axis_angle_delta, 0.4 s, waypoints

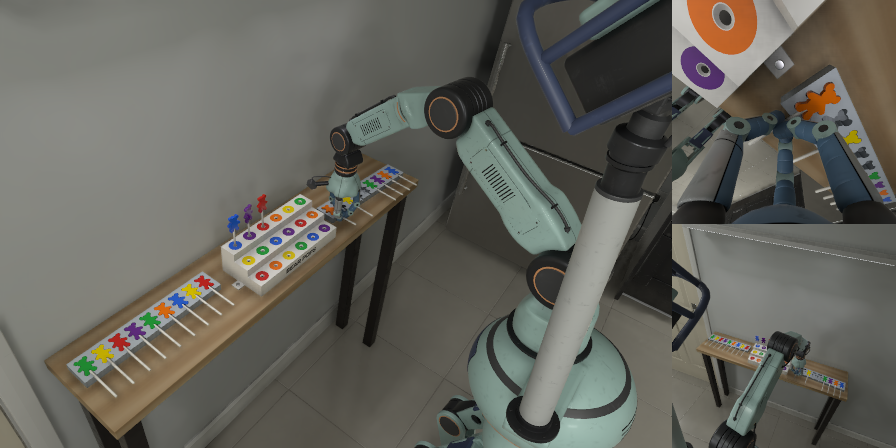R 572 -85 25, 0 0 -100, 38 -93 0, 1, tips 0 -8 146, -7 -1 134, -8 7 146. Base. Camera -58 828 908, 44 -63 -64, -77 -63 9

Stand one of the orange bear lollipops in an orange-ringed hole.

position: 0.5 1.4 4.4; rotation: -0.09 -0.99 0.06 9.7; gripper: 0.0; thumb: 0.0 1.2 -0.7; index: 0.1 -0.2 0.0; middle: 1.0 -0.9 -0.7
base: 0.0 0.0 0.0
